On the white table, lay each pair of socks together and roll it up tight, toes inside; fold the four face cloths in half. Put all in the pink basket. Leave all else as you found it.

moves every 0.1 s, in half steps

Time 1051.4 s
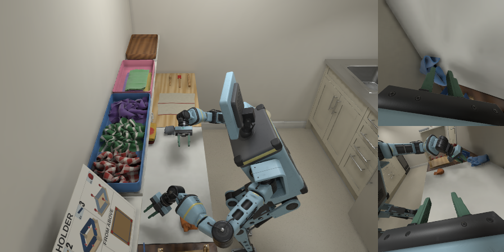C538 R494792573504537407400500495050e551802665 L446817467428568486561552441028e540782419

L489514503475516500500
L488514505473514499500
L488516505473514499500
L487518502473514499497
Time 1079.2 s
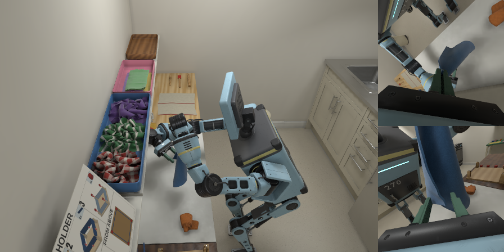C538 R485782533574527439437500423046e509782608 L496735519512591541427536442003e523736449

hold
R500500500500500500496
hold
R500500500500500500496
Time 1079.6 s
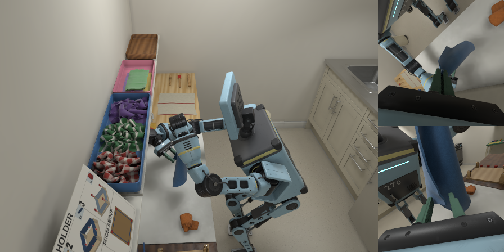C538 R485782533574527439437500423038e509782608 L496735519512591541427536442003e523736449

hold
R500500500500500500496
hold
R500500500500500500496
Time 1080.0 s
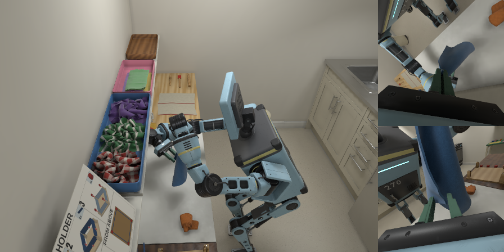C538 R485782533574527439437500423030e509782608 L496735519512591541427536442003e523736449

hold
hold
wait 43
R500500500500500500496
hold
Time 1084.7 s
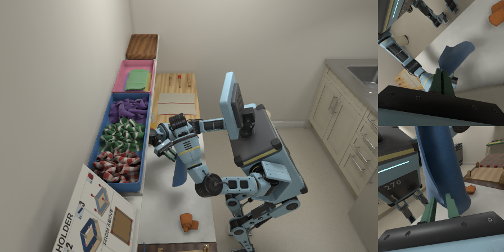C538 R485782533574527439437500423022e509782608 L496735519512591541427536442003e523736449

R500500500500500500496
hold
R500500500500500500496
hold
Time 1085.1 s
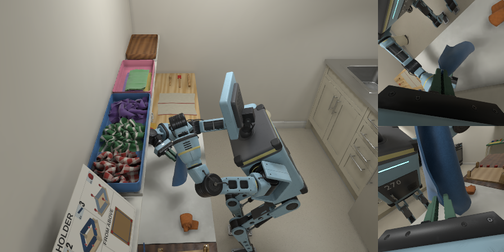C538 R485782533574527439437500423014e509782608 L496735519512591541427536442003e523736449

R500500500500500500497
hold
R500500500500500500497
hold
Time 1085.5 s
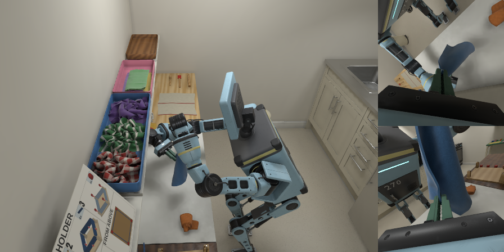C538 R485782533574527439437500423006e509782608 L496735519512591541427536442003e523736449

R500500500500500500497
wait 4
R500500500500500500506
hold
hold
R501498503502504501500 L498500499501500503500
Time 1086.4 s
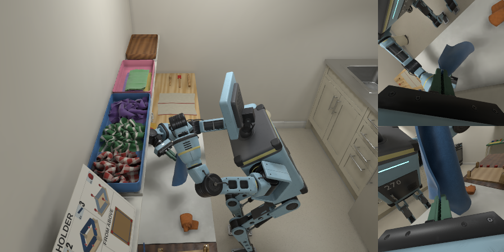C538 R485782533574527439437500423003e509782608 L496735519512591541427536442003e523736449

R504496505504510502500 L499500497499500506500
R505496507504516502500 L498500495498500508500
R506494510502518501500 L497502496498502508500
R505494512502520501500 L496502495498500508500
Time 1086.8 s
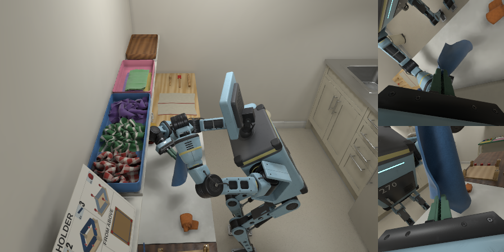C538 R486781535567530432429500430003e511785616 L495735518508591540425532442003e524736448

R506494510504520502500 L497502494495500509500
R506492510504520502500e514504550 L497502494495500509500
R506492510504520502500 L497502494497500510500
R503494511504520500500 L497502494498500508500
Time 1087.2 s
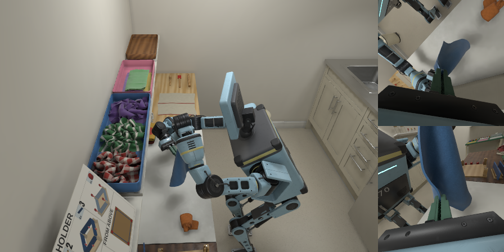C538 R488780537556532424419501441003e514787627 L494736517501593537424525441003e524735447

R503494511504520500500 L497502494498500508500
R505494512504520502500 L496502495497500510500
R505494512503520504500 L497502494495500509500
R505494512504520502500 L497502494495500509500
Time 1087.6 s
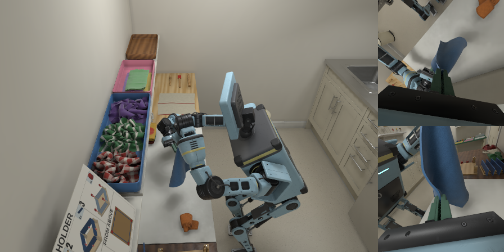C538 R489779539543535417411501454003e517787636 L494736516495594535422519440003e525735445

R503494511504522502500 L495504493497500510500
R504492509504520502500 L495504493495500509500
R504492509504520502500 L495506493496500507500
R502490508506518501500 L497506494496500507500
